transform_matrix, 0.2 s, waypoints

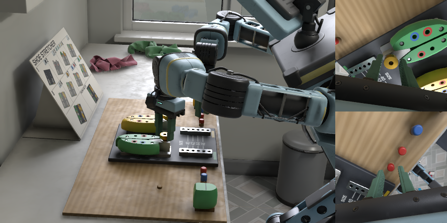R 419 -169 62, 0 0 -100, -71 -71 0, 30. L 536 77 89, 0 0 -100, 76 -65 0, 36. Base. Camera 485 1466 757, 3 -92 -39, -100 -5 3
right matrix: 0.707 -0.707 0.000 0.419 -0.707 -0.707 -0.004 -0.169 0.003 0.002 -1.000 0.062; gripper: 0.030
left matrix: 0.653 0.757 0.002 0.536 0.757 -0.653 -0.004 0.077 -0.002 0.004 -1.000 0.089; gripper: 0.036
base: 0.000 0.000 0.000

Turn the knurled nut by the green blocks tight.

right matrix: 0.707 -0.707 0.001 0.418 -0.707 -0.707 -0.004 -0.169 0.003 0.002 -1.000 0.062
left matrix: 0.184 0.983 -0.001 0.535 0.983 -0.184 -0.003 0.077 -0.003 0.000 -1.000 0.089
